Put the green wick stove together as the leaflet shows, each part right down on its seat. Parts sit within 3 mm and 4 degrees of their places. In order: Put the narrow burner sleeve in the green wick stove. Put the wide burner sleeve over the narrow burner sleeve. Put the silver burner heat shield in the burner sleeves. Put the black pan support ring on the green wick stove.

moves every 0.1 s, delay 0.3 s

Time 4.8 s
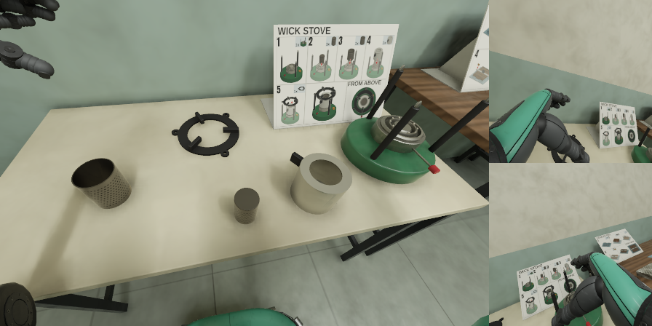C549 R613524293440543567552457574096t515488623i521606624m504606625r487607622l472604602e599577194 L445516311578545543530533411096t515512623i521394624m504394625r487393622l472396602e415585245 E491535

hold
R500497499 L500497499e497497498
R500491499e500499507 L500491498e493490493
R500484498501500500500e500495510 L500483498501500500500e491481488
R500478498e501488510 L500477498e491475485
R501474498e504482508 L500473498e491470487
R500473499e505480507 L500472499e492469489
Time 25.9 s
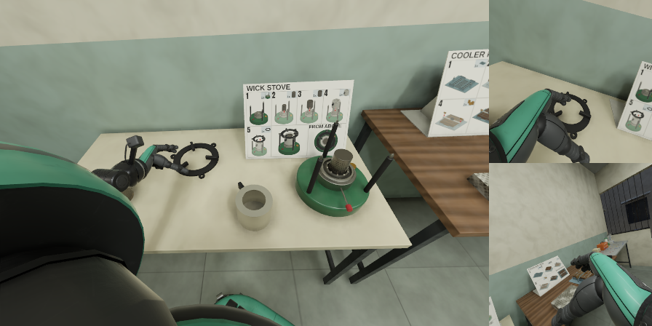C547 R639530226495543590587457525096t515488623i521606624m504606625r487607622l472604602e574590165 L439608355564565541553500416096t515512623i524395624m506394626r490460566l478461560e411587232 E530543

L448505482500489500500
L448505481500489500500
L449505480500489500500
L449504480500489500500
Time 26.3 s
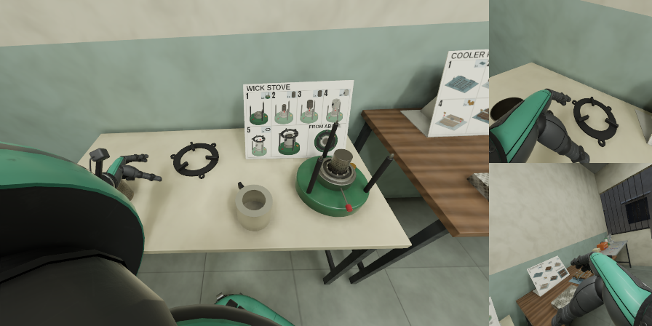C547 R639530226495543590587457525096t515488623i521606624m504606625r487607622l472604602e573590165 L416610348557565551567500425096t515512623i524395624m506394626r490460566l478461560e411581222 E530543

L449504480500489500500
L449504480500489500500
L451505479500489500500
L454504480500490500500
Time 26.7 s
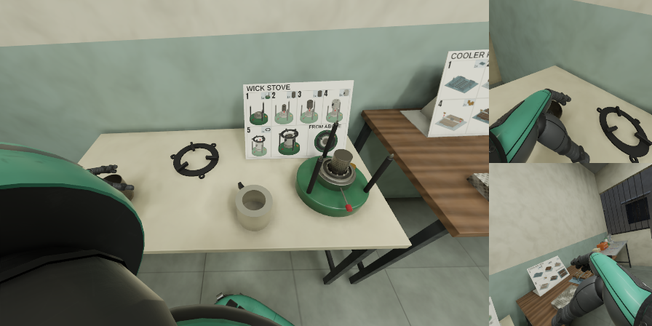C547 R639530226495543590587457525096t515488623i521606624m504606625r487607622l472604602e573590165 L395612340548565559577500437096t515512623i524395624m506394626r490460566l478461560e410575215 E530543

L464503484500492500500
L476502489500495500500
L487501494
hold
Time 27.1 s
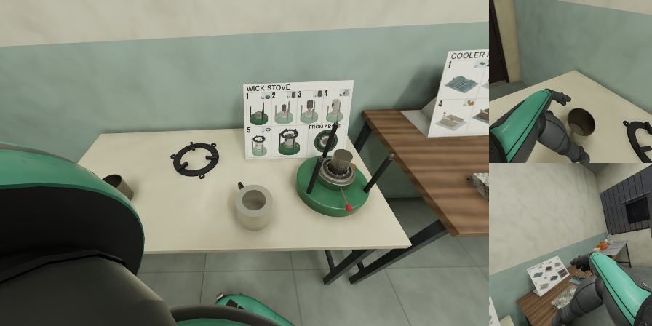C547 R639530226495543590587457525096t515488623i521606624m504606625r487607622l472604602e573590165 L374614332539565565586500449096t515512623i524395624m506394626r490460566l478461560e410570211 E530543

hold
hold
hold
L504506507499499500500t500499501i500501501m500501500
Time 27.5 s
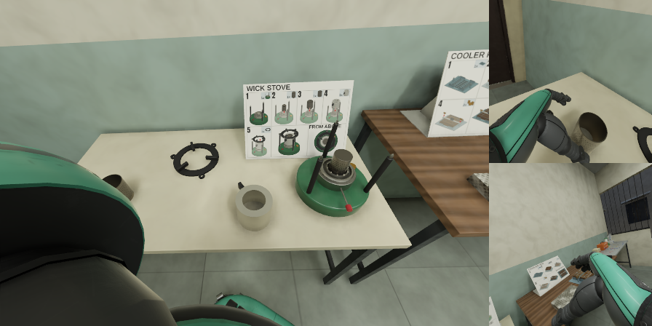C547 R639530226495543590587457525096t515488623i521606624m504606625r487607622l472604602e573590165 L370614329537564567587500451096t515512623i524395624m506394626r490460566l478461560e409568210 E530543

L508513514
L511519521
L513522524m500501500
L513522524
L511519521t500495501i500505501m500502500
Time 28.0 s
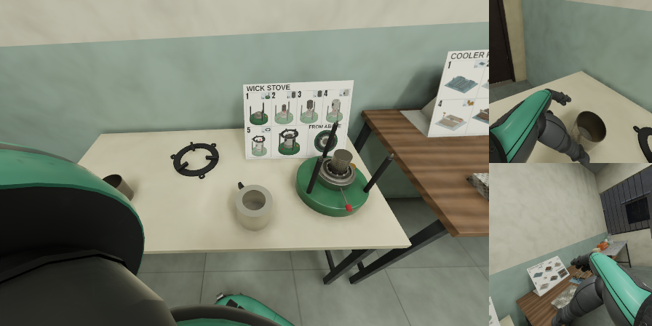C547 R639530226495543590587457525096t515488623i521606624m504606625r487607622l472604602e573590165 L371617332537565566588499452096t515512623i523396625m506395625r490460566l478461560e410572213 E530543

L508514515t500490501i500511501m500507500
L506510510t500487501i500514501m500512500
Li500511500m500512500
Lt500505499i500498500m500512500
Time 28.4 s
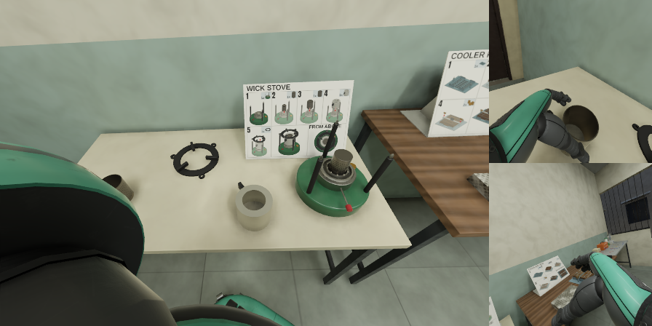C547 R639530226495543590587457525096t515488623i521606624m504606625r487607622l472604602e573590165 L376626342537565566588499452096t515510623i523397625m506396625r490460566l478461560e412582221 E530543

L500500500m500512500
Lt500502500i500501500m500499500
Lt500488501i500507500m500500499r500500499l500500499
L500500500t500479501i500511500m500502499r500500497l501500497
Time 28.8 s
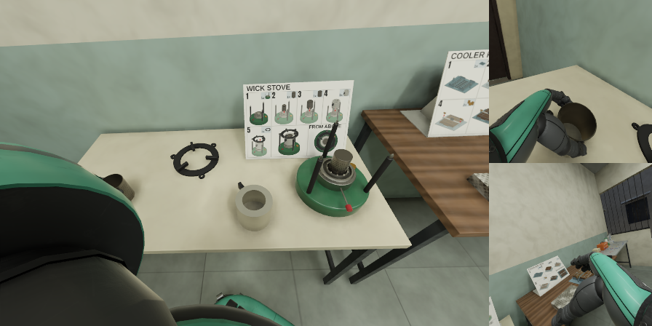C547 R639530226495543590587457525096t515488623i521606624m504606625r487607622l472604602e573590165 L378628344537565566588499452077t515501625i524408626m506409625r490460566l478461560e414584224 E530543

Lt501478500i499510500m500507499
Lt501482500m500509499r500500497
Lt501482500i499511500m500511499r500500497l501500497
hold
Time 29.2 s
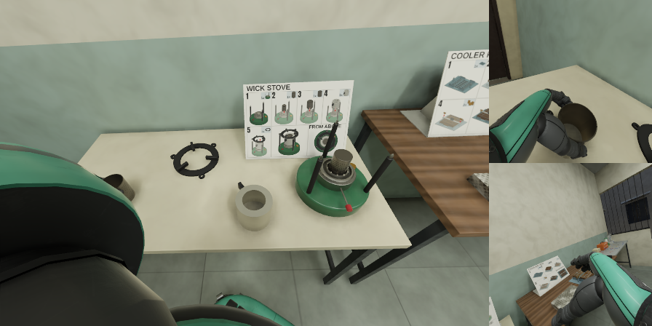C547 R639530226495543590587457525096t515488623i521606624m504606625r487607622l472604602e573590165 L378628344537565566588499452075t515500625i524409626m506410625r490460564l479461559e414584224 E530543

Lr500500497
Lt501481500i499509500r500500497l500500498
L500498500
L501489500
L504479501r499499498l500499498
L514471504500502500500
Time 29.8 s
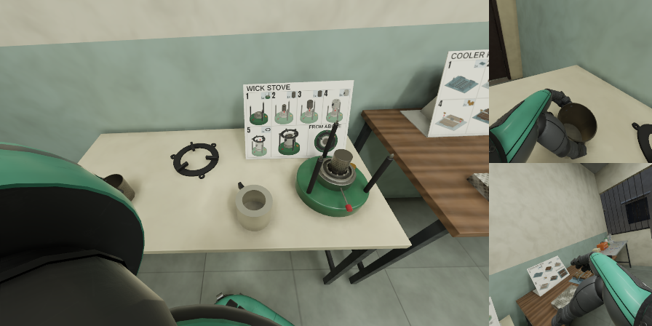C547 R639530226495543590587457525096t515488623i521606624m504606625r487607622l472604602e573590165 L378628344537565566588500452074t515500625i524410625m506411625r491460559l479461554e414584224 E530543

L525469507500505500500
L537473511500507500500
L546481514500509500500r500498499l500499499
L552485516500510500500e499504505
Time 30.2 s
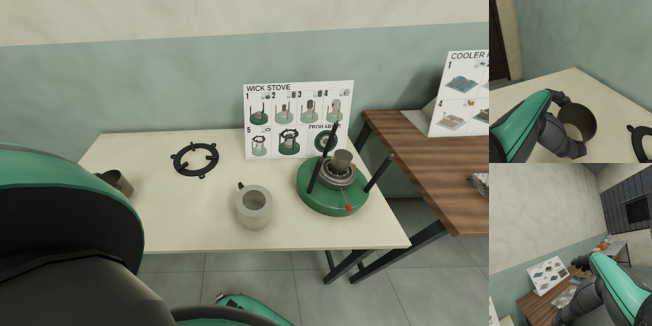C547 R639530226495543590587457525096t515488623i521606624m504606625r487607622l472604602e574590165 L380621345537565566587499451074t515500624i523410625m506411625r490459557l479460552e415584223 E530543

L553486516500510500500e488496506
L554486515500510500500e484493508
L554486514501511500500
L553487512500511499500
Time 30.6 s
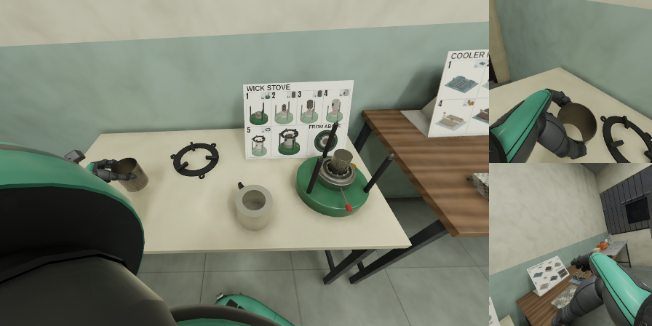C547 R639530226495543590587457525096t515488623i521606624m504606625r487607622l472604602e573590165 L398612350544565561581500441074t515500624i523410625m506411625r490458556l478459551e416586224 E530543

L553487512500511499500
L554486513500510500500
L554486512500510500500
L554486511500511500500
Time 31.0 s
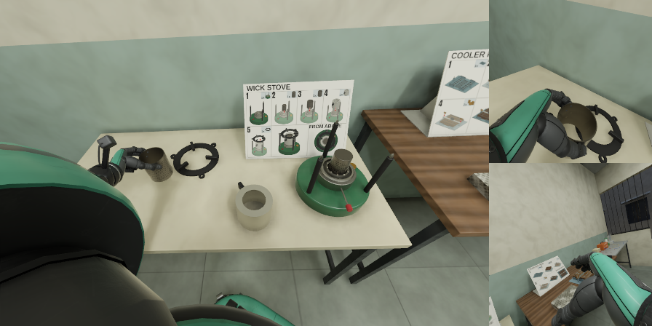C547 R639530226495543590587457525096t515488623i521606624m504606625r487607622l472604602e574590165 L421607356553565554572500430074t515500624i523410625m506411625r490457556l478459551e412585228 E530543

L553485511500511500500e498507529
L553486510500510500500e500507532
L554486510500510500500e503507534
L554485509500511499500
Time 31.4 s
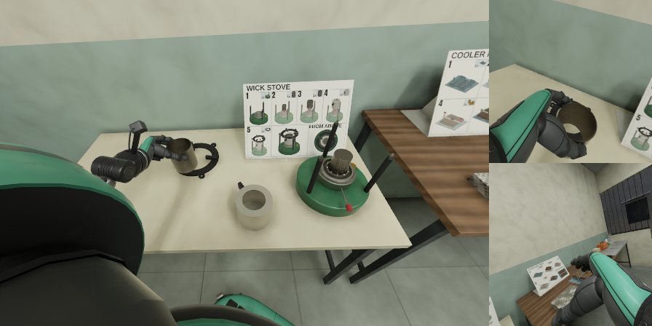C547 R639530226495543590587457525096t515488623i521606624m504606625r487607622l472604602e573590165 L444601361561565546560500420074t515500624i523410625m506411625r490457556l478459551e413590238 E530543

L554485509500511500500
L554486508500511500500
L554485508500511500500
L554485507500511500500
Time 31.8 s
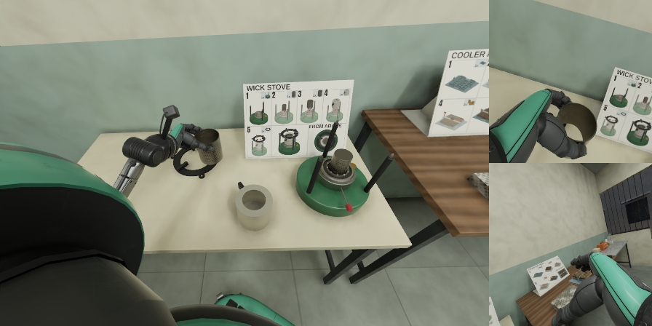C547 R639530226495543590587457525096t515488623i521606624m504606625r487607622l472604602e574590165 L467595365567565536548499412074t515500624i523410625m506411625r490457556l478459551e414593252 E530543

L553485507500511500500
L554485506500511499500
L554485506500511499500
L555486504500511499500
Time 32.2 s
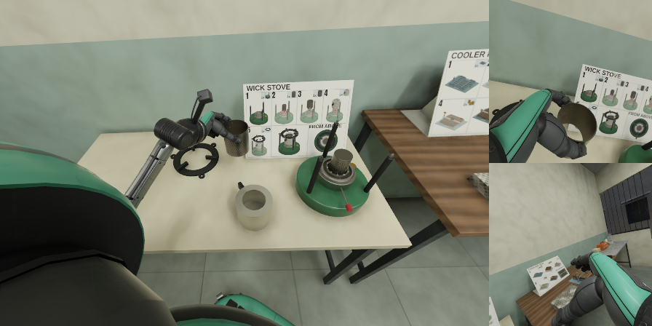C547 R639530226495543590587457525096t515488623i521606624m504606625r487607622l472604602e574590165 L490589368571565525533499406074t515500624i523410625m506411625r490457556l478459551e420595269 E530543

L555487502500512500500
L555489499500512500500e528493530
L555491496500512499500
L556494491500513499500
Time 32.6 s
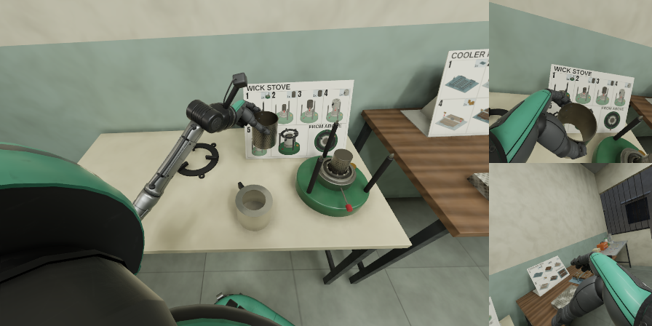C547 R639530226495543590587457525096t515488623i521606624m504606625r487607622l472604602e573590165 L513584370575565513518499402074t515500624i523410625m506411625r490457556l478459551e430594285 E530543

L556496488500514499500
L555498485500514499500
L554500482500514499500
L551502479500514499500
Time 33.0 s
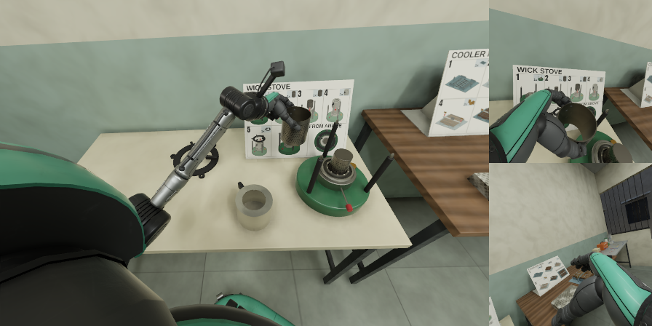C547 R639530226495543590587457525096t515488623i521606624m504606625r487607622l472604602e574590165 L536580368576565499500499400074t515500624i523410625m506411625r490457556l478459551e442591296 E530543

L547503479499513499500
L537503482500511499500
L526502487500508500500
L513501493
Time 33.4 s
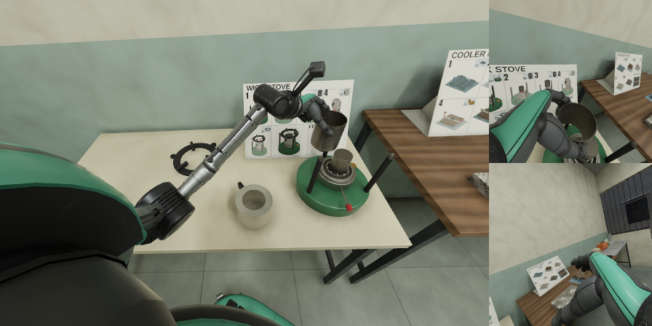C547 R639530226495543590587457525096t515488623i521606624m504606625r487607622l472604602e573590165 L558580361574565484480499402074t515500624i523410625m506411625r490457556l478459551e455588300 E530543

hold
L500500500500500499500
hold
hold
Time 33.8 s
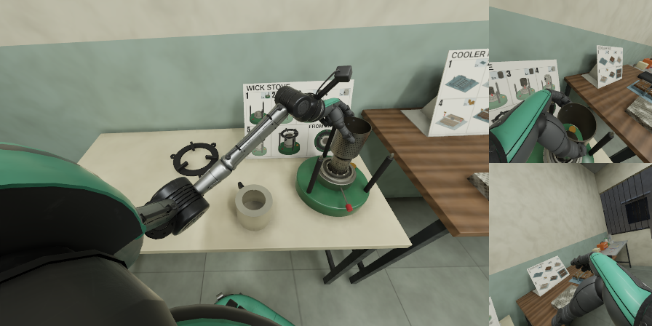C547 R639530226495543590587457525096t515488623i521606624m504606625r487607622l472604602e573590165 L570581355572565475468499405074t515500624i523410625m506411625r490457556l478459551e462586302 E530543

L501507497501500500500
L501515495503500500500
L501525495503500500500
L500530497
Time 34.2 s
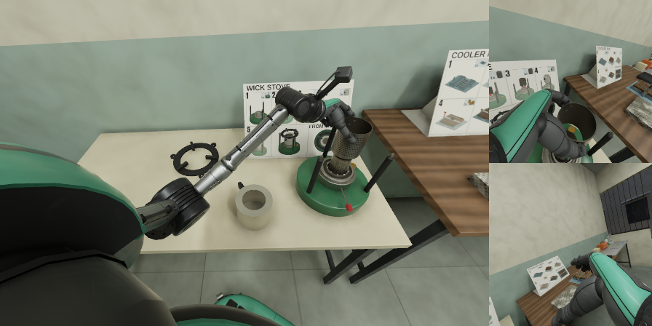C547 R639530226495543590587457525096t515488623i521606624m504606625r487607622l472604602e574590165 L570581355572565475468499405074t515500624i523410625m506411625r490457556l478459551e462587301 E530543

L500533499
L500531500
L500524500
L499516499
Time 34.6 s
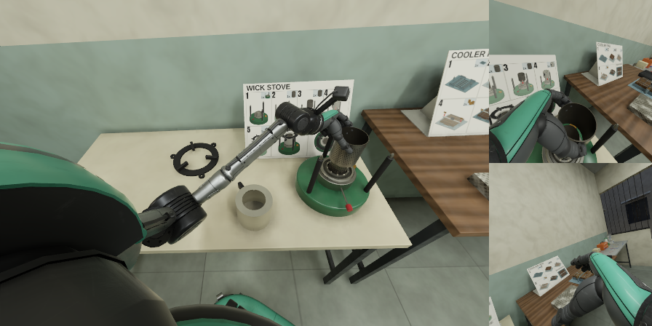C547 R639530226495543590587457525096t515488623i521606624m504606625r487607622l472604602e574590165 L570590353572565477468502405074t515500624i523410625m506411625r490457556l478459551e460590298 E530543

L499510500
L500508500
L500504500
hold
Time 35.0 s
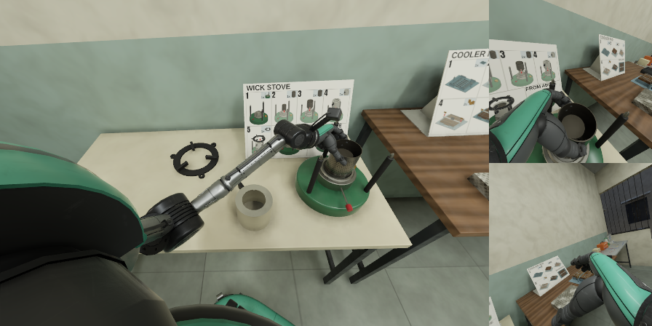C547 R639530226495543590587457525096t515488623i521606624m504606625r487607622l472604602e574590165 L570601353572565477468502405074t515500624i523410625m506411625r490457556l478459551e459592295 E530543

hold
hold
Lt499491501i500505501m500505500
L500500500500499501500t499500500i500501500m500501500
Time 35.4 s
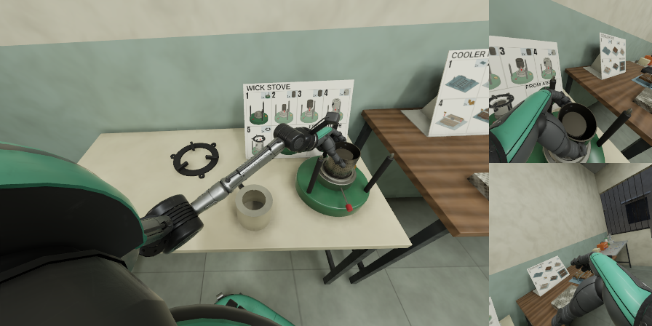C547 R639530226495543590587457525096t515488623i521606624m504606625r487607622l472604602e574590165 L570603353572565477468502405074t515500625i523410625m506411625r490457556l478459551e459592294 E530543

Lt500501500i500499500m500499500
Lt500501500i500498500m500498500
Lt500501500i500498500m500498500
Lt500502500i500497500m500497500
Lt500508500i500491500m500490500r500500503l500500502
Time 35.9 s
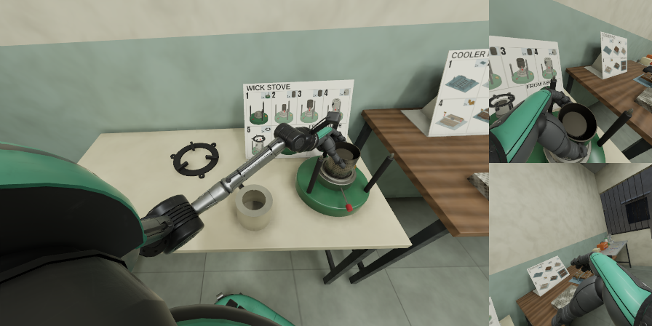C547 R639530226495543590587457525096t515488623i521606624m504606625r487607622l472604602e574590165 L570603353572566478469502405077t516502624i524409625m506410625r490457556l478459551e459592294 E530543

Lt500509499i500492501m500487500r500501504l500501503
Lt500506499m500490500r500502507l501502506
Li500497500l500501504
L500498500i500497499r500500504
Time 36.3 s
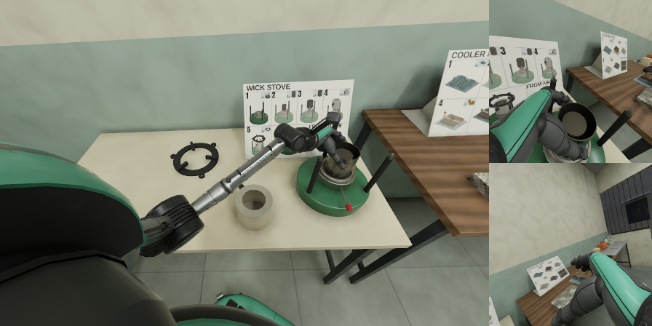C547 R639530226495543590587457525096t515488623i521606624m504606625r487607622l472604602e574590165 L570603353572566478469502405090t515507624i524401626m506403625r490458557l478459552e459592294 E530543

L498490500r500500502l500500502
L497479501r500500502e496495507
L495468501r500500502
L493462500501501500500t500495501i500504501m500503500r500501502l501500502
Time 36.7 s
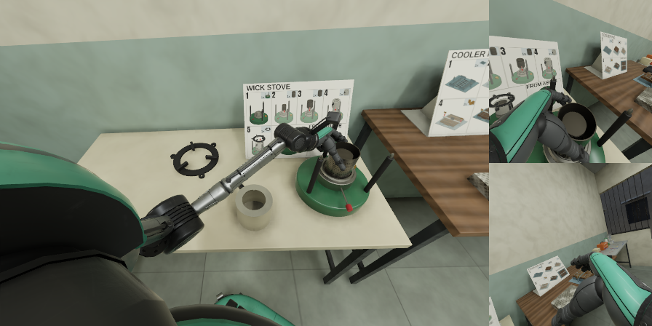C547 R639530226495543590587457525096t515488623i521606624m504606625r487607622l472604602e574590165 L570602353572566478469502405096t515511624i524397625m506396625r490459563l478460556e459592294 E530543

L490463493503505500500t500489501i500510501m500508500
L488470485505510502500t500486501i500513501m500512500
L487483478507514503500t500489500i500511500m500512500
L486496474508517503500t499490499i500509499m500512500
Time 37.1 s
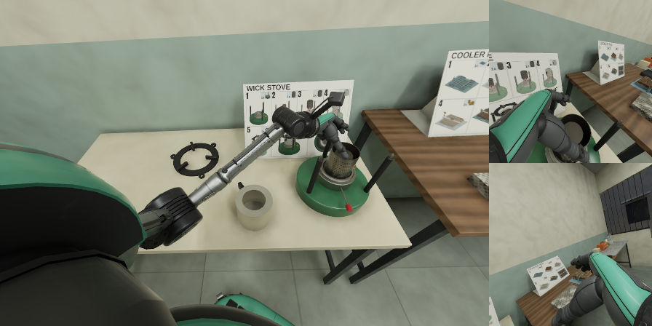C547 R639530226495543590587457525096t515488623i521606624m504606625r487607622l472604602e573590165 L568589353572566478468503405095t515508624i524398625m506397625r490460566l479461559e458590298 E530543

L485505471509518503500t499490499i500509499m500512500
L485506471509518503500t500489500i500510500m500512500
L484507471509518503500t500495500i500505500m500505500
L482508471508518503500t500496500i500505500m500504500
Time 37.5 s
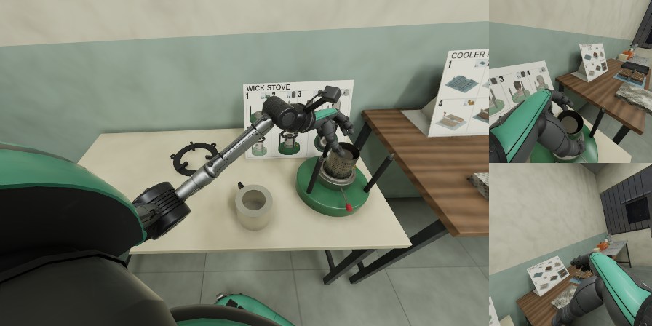C547 R639530226495543590587457525096t515488623i521606624m504606625r487607622l472604602e573590165 L562584344564571471449511414065t515493624i524413625m506413625r490460566l479461559e451588300 E530543

L481509471508517503500t500499500i500501500
L480509472509517503500t500493500i500504500m500505499r500499498l500500499
L479509474509518504500t501500500i500501500m500501500r500499500l500501500
L479510476509518504500t500493499i500505499m500504499r500500499l500500499
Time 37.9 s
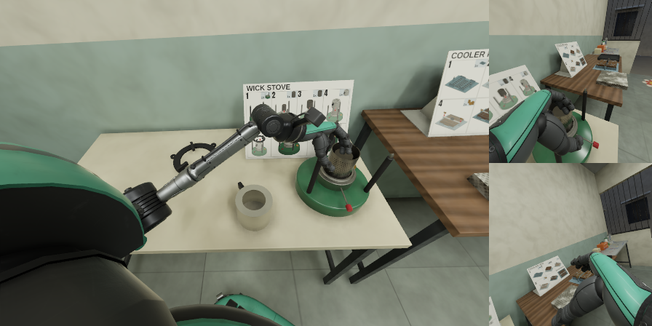C547 R639530226495543590587457525096t515488623i521606624m504606625r487607622l472604602e573590165 L554587331553578467429519432049t515485624i524421625m506421625r490460566l479461559e441588300 E530543

L480510478509518503500t500502500i499500500m500499500r500500501l500500501
L480510480508518503500i500499500
L480510484508517504500
L480511487509517504500
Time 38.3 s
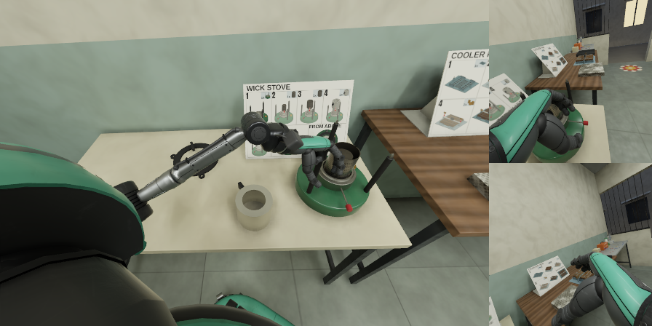C547 R639530226495543590587457525096t515488623i521606624m504606625r487607622l472604602e573590165 L546591320541585466414523454041t515481624i524424625m506425625r490460565l479461559e431585299 E530543

L481512490509517503500
L481512492509518503500
L482511495509518504500
L483511498509517504500
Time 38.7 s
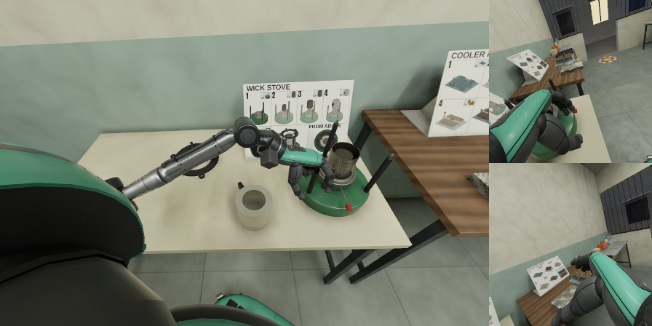C547 R639530226495543590587457525096t515488623i521606624m504606625r487607622l472604602e573590165 L537596314528591469405523480046t515483624i524422625m506423625r490460566l478461560e424582300 E530543

L483511500508517503500
L482512502508517503500
L482511504509517504500
L482511505509517504500
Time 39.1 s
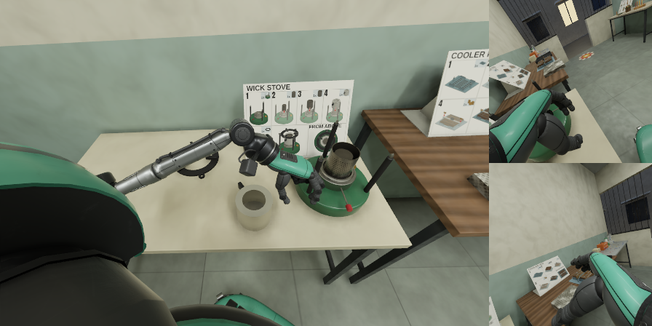C547 R639530226495543590587457525096t515488623i521606624m504606625r487607622l472604602e573590165 L529601312517596476402519508046t515483624i524422625m506423625r490460566l478461560e421579301 E530543

L481512506509517503500
L481512507509517503500
L482511508509517503500
L483509508508515503500
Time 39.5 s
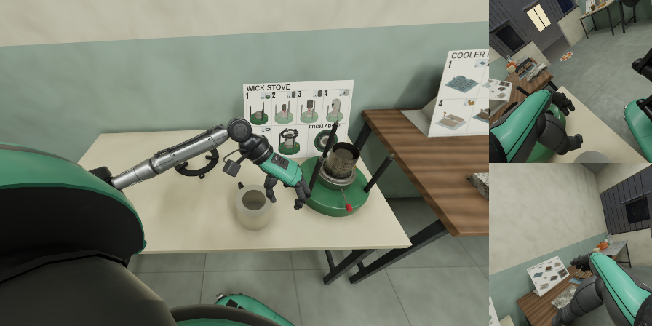C547 R639530226495543590587457525096t515488623i521606624m504606625r487607622l472604602e573590165 L521606314507599485407512534046t515483624i524422625m506423625r490460566l478461560e419576302 E530543

L486507507506512503500
L490505505504508502500
L495503503502504501500
L498501501501502501500
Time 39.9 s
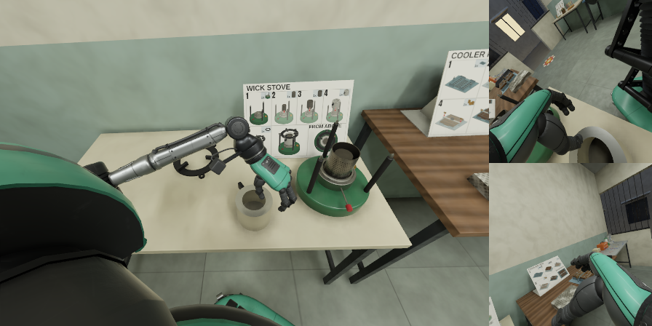C547 R639530226495543590587457525096t515488623i521606624m504606625r487607622l472604602e573590165 L513611318502600496417503555046t515483624i524422625m506423625r490460566l478461560e418574304 E530543

hold
hold
L501509500t500497500i500502500m500502500
L502517500i500501500m500501500
